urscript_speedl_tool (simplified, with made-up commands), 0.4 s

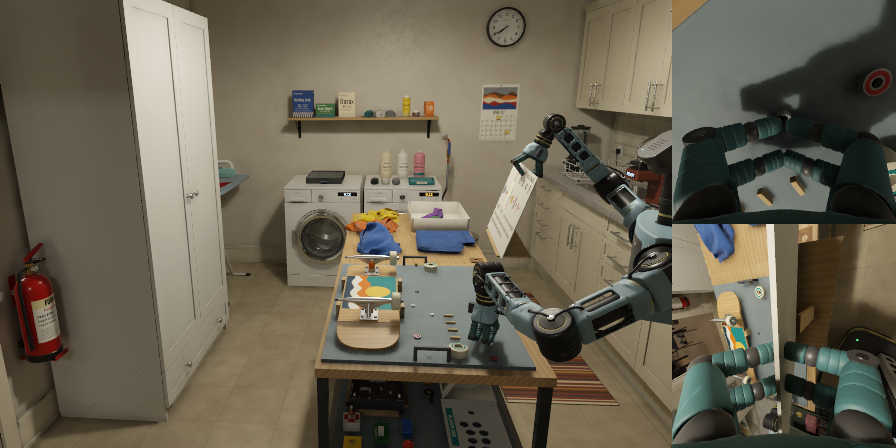R 678 327 1813, -43 90 8, 89 44 -16, 0, tips 19 -7 107, 19 6 108, -19 6 107, -19 -7 108. L 421 728 1309, -1 100 0, -56 0 -83, 3, tips 19 9 109, 19 -10 110, -19 -6 108, -19 6 108. Base. Camera 738, 0 26 96, 100 1 0

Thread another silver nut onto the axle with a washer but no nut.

right: speedl(in_tool([0.000, 0.000, 0.000, 0.00, 0.00, 0.00]), a=5)
right: rq_move(255)
right: set_thumb([0.000, 0.000, 0.000])
right: set_index([0.000, 0.000, 0.000])
right: set_middle([0.000, 0.000, 0.000])
right: set_ring([0.000, 0.000, 0.000])
left: speedl(in_tool([-0.001, 0.009, -0.039, 0.02, -0.07, -0.07]), a=5)
left: rq_move(255)
left: set_thumb([0.000, 0.000, 0.000])
left: set_index([0.000, 0.000, 0.000])
left: set_middle([0.000, 0.000, 0.000])
left: set_ring([0.000, 0.000, 0.000])
set_base([0.000, 0.000, 0.000])
